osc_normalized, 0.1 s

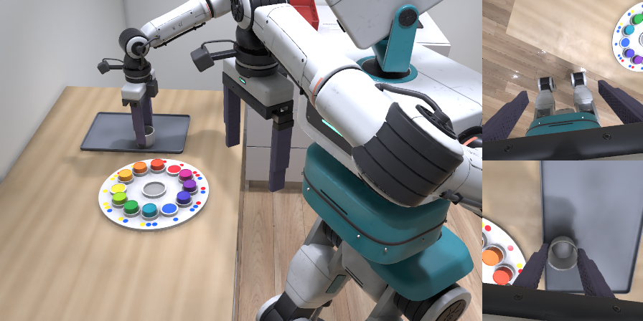R 309 -577 40, 0 0 -100, -64 -77 0, 52. L 304 -30 302, 0 0 -100, 0 -100 0, 128. Base. Camera 660 530 790, -41 -69 -59, -87 50 2

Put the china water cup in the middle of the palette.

[0.000, 0.001, 0.019, 0.000, 0.000, 0.000, 0.35, 0.000, 0.000, 0.000, 0.000, 0.000, 0.000, -1.00, 0.000, 0.000, 0.000]
